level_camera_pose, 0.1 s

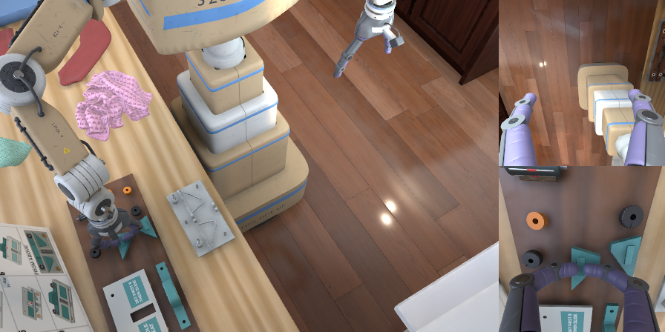R -317 1035 394, 1 100 0, 89 -1 45, 5, tips 0 -12 129, 0 10 130. L 263 806 759, 0 100 0, -87 0 -50, 126, tips 0 75 146, 0 -74 147. Base. Camera 1778, -1 86 50, 100 1 0
R421759348501600500589499545005t500500500i500500500 L566702440500600500413500450126t500500500i500500500 B500500500

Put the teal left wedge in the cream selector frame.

R421756348501600500589499545000t500504498i500495498
